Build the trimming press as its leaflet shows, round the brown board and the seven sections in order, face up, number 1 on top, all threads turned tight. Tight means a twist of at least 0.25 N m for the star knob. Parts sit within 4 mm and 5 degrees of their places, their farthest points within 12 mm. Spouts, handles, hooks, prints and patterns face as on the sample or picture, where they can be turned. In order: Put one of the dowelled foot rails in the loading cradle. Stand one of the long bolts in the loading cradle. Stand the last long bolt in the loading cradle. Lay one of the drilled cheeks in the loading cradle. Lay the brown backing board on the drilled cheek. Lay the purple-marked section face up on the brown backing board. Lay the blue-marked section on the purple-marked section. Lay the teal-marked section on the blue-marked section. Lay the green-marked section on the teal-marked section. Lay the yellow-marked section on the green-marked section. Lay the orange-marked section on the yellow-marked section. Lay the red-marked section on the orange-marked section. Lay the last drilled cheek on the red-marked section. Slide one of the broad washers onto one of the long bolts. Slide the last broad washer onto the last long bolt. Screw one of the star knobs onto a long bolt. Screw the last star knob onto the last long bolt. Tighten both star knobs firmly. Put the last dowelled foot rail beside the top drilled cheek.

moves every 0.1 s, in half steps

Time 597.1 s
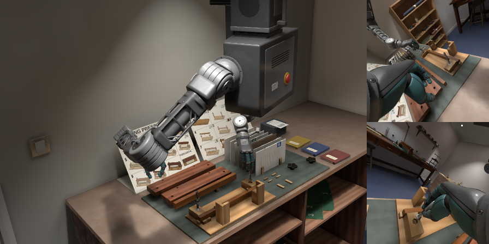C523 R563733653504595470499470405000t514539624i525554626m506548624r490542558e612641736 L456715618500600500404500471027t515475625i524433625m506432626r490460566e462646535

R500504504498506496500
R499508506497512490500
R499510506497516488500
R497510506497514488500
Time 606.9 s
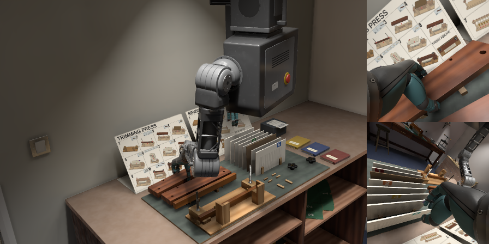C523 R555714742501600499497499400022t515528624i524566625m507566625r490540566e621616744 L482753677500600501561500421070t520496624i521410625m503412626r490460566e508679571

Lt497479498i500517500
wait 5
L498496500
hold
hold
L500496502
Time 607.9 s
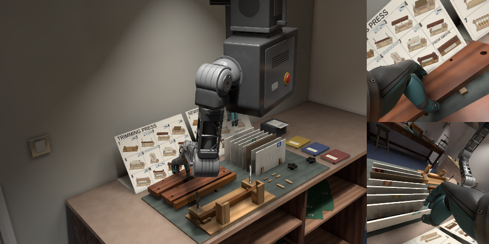C523 R555714742501600499497499400022t515528624i524566625m507566625r490540566e621616744 L482753677500600501562500421070t519497624i521411625m503412625r490460566e508679571

L500494502
L500476502500504500500
L500456500500512500500
L505436493500528500500e452492464
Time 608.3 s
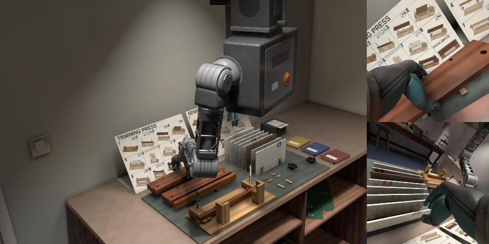C523 R555714742501600499497499400022t515528624i524566625m507566625r490540566e621616744 L482747677500600501557500418070t519497624i520411625m503412625r490460566e507679569

L512424485500546500500
L521430476500560500500
L528444469500566500500
L534462464500568500500
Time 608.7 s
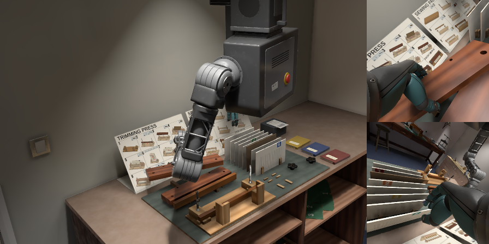C523 R555714742501600499497499400022t515528624i524566625m507566625r490540566e621616744 L487736673500600500525500403070t519497624i520411625m503412625r490460566e492675559

L535468462500568500500
L539476460498568500500
L539478458498568498500
L541480456500568498500
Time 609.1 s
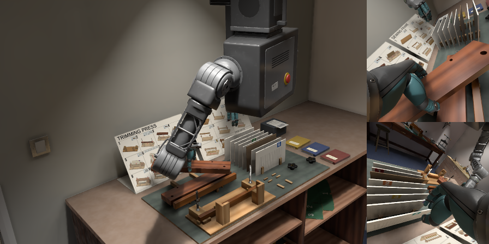C523 R555714742501600499497499400022t515528624i524566625m507566625r490540566e621616744 L496731663500600500472500404070t519497624i520411625m503412625r490460566e477666554

L541480456500568498500
L543480455500568500500
L543478455500568500500
L543478455498568500500
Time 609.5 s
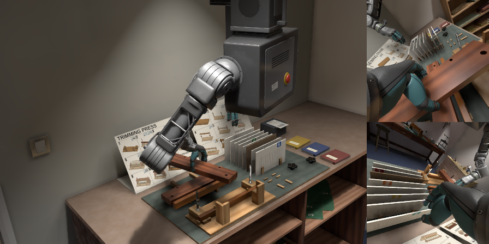C523 R555714742501600499497499400022t515528624i524566625m507566625r490540566e621616744 L505727653500600501431500428070t519497624i520411625m503412625r490460566e467659553

L543478455498568498500
L543478455498568498500
L545476455498568500500
L545474455500568500500
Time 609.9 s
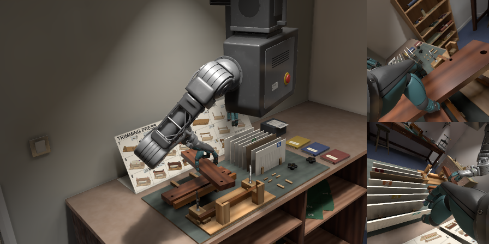C523 R555714742501600499497499400022t515528624i524566625m507566625r490540566e621616744 L512723645500600500407500462070t519497624i520411625m503412625r490460566e462656556

L545472457500568500500
L543474455498568500500
L543472459498566500500
L543474459498566500500
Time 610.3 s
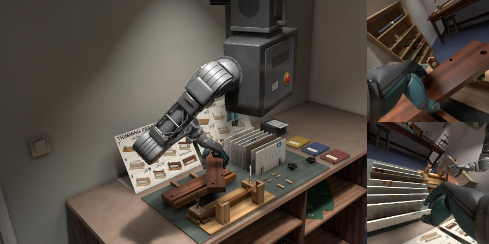C523 R555714742501600499497499400022t515528624i524566625m507566625r490540566e621616744 L521718636500600500400500509070t519497624i520411625m503412625r490460566e460655563

L541474458498566500500
L539478460498568500500
L536482464500566500500
L534494468500566500500
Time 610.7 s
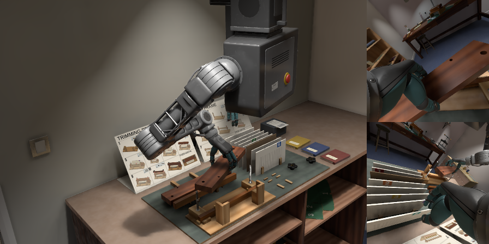C523 R555714742501600499497499400022t515528624i524566625m507566625r490540566e621616744 L529714628500600500416500554070t519497624i520411625m503412625r490460566e460655572

L527504471500564500500
L518518480498552500500
L511524489498538502500
L504518496500520502500
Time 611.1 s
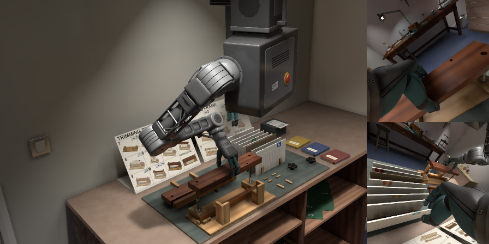C523 R555714742501600499497499400022t515528624i524566625m507566625r490540566e621616744 L533718623500600500441500581070t518497624i520411625m503412625r490460566e463657582

L502506500500508500500
hold
hold
hold
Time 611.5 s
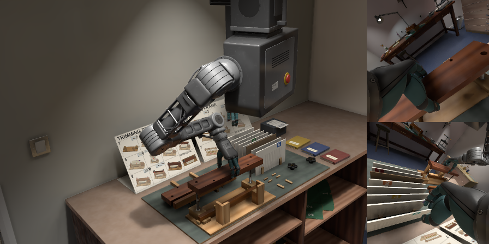C523 R555714742501600499497499400022t515528624i524566625m507566625r490540566e621616744 L534719623500600500444500583070t518497624i520411625m503412625r490460566e464657583

hold
hold
hold
L498498500
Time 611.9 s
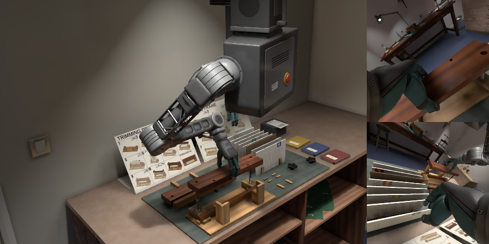C523 R555714742501600499497499400022t515528624i524566625m507566625r490540566e621616744 L534719623500600500444500583070t518497624i520411625m503412625r490460566e464657583

hold
hold
L500498500
hold
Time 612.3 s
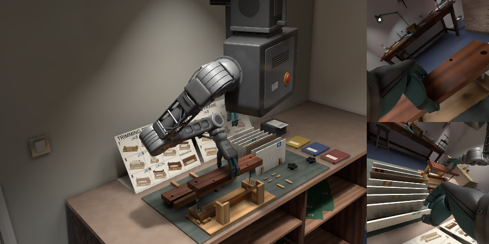C523 R555714742501600499497499400022t515528624i524566625m507566625r490540566e621616744 L533719623500600500444500583070t518497624i520411625m503412625r490460566e464657582

hold
L500506498
L498516496500500498500
L498516496
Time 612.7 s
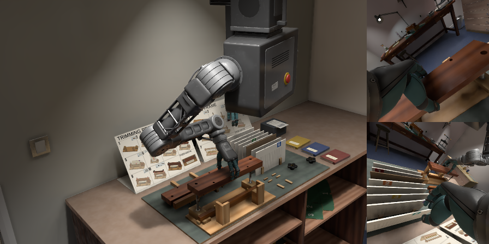C523 R555714742501600499497499400022t515528624i524566625m507566625r490540566e621616744 L533722623501600500444501583070t518497624i520411625m503412625r490460566e464657582

L498508498
L500504500
L500506500
L502510500
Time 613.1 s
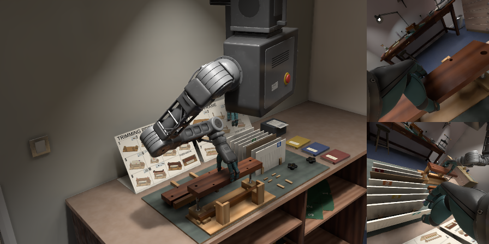C523 R555714742501600499497499400022t515528624i524566625m507566625r490540566e621616744 L533724623501600500444501583070t518497624i520411625m503412625r490460566e464658581

L502512500
L500508500
hold
hold
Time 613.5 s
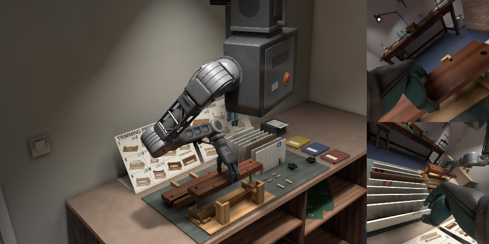C523 R555714742501600499497499400022t515528624i524566625m507566625r490540566e621616744 L533725622501600500444501583070t518497624i520411625m503412625r490460566e465658582

hold
L500516500
L500534500
L500546500
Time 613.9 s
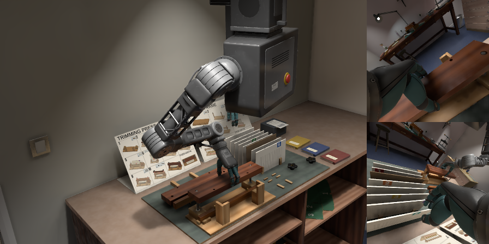C523 R555714742501600499497499400022t515528624i524566625m507566625r490540566e621616744 L533730623501600500444501583070t518497624i520411625m503412625r490460566e466659582

L500548500502500500500
L500550500
L500548500
L500538502
